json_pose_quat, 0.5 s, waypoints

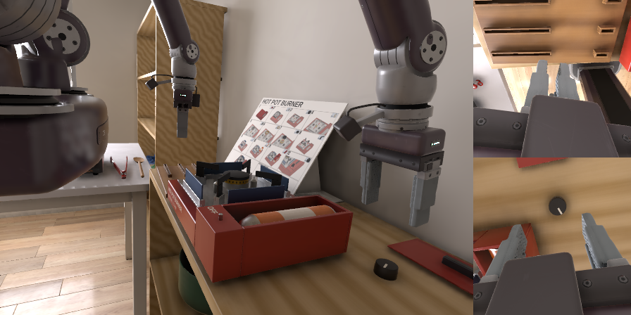R 550 -234 116, 16 1 -99, 0 -100 -1, 71. L 347 294 147, 0 -1 -100, -26 -97 1, 14. Base. Camera 158 -492 262, 41 88 -22, 91 -41 7
{"right": {"position": [0.550, -0.234, 0.116], "rotation": [0.005, -0.997, -0.002, -0.080], "gripper": 0.071}, "left": {"position": [0.347, 0.294, 0.147], "rotation": [0.003, 0.992, -0.130, -0.002], "gripper": 0.014}, "base": [0.000, 0.000, 0.000]}

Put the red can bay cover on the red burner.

{"right": {"position": [0.659, -0.285, 0.093], "rotation": [0.002, -0.991, 0.001, -0.134], "gripper": 0.075}, "left": {"position": [0.347, 0.295, 0.148], "rotation": [0.004, 0.992, -0.130, -0.002]}}
